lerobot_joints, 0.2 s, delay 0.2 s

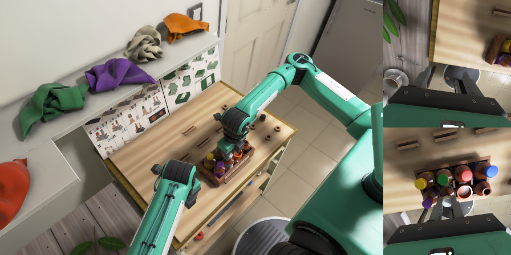R joints 93 16 -89 111 -87 91 -85, 451 32 134, 0 -1 -100, 1 -100 1, 23. L joints 133 68 -124 133 105 -84 60, 407 306 183, 0 0 -100, 1 -100 0, 80. Torso joints 560. Base. Camera 163 466 953, 47 -40 -79, -68 -74 -3
{"right_j1.pos": 92.9, "right_j2.pos": 15.6, "right_j3.pos": -89.3, "right_j4.pos": 110.7, "right_j5.pos": -87.1, "right_j6.pos": 90.7, "right_j7.pos": -85.4, "right_grip.pos": 21, "left_j1.pos": 132.6, "left_j2.pos": 67.6, "left_j3.pos": -124.2, "left_j4.pos": 132.9, "left_j5.pos": 105.1, "left_j6.pos": -84.2, "left_j7.pos": 60.2, "left_grip.pos": 73, "t1.pos": 560.0, "forward.pos": 0.0, "left.pos": 0.0, "turn_left.pos": 0.0}

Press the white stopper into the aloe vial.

{"right_j1.pos": 91.3, "right_j2.pos": 15.6, "right_j3.pos": -90.8, "right_j4.pos": 110.9, "right_j5.pos": -89.5, "right_j6.pos": 89.3, "right_j7.pos": -85.1, "right_grip.pos": 11, "left_j1.pos": 132.5, "left_j2.pos": 67.5, "left_j3.pos": -124.2, "left_j4.pos": 132.7, "left_j5.pos": 105.1, "left_j6.pos": -84.1, "left_j7.pos": 60.1, "left_grip.pos": 73, "t1.pos": 559.8, "forward.pos": 0.0, "left.pos": 0.0, "turn_left.pos": 0.0}
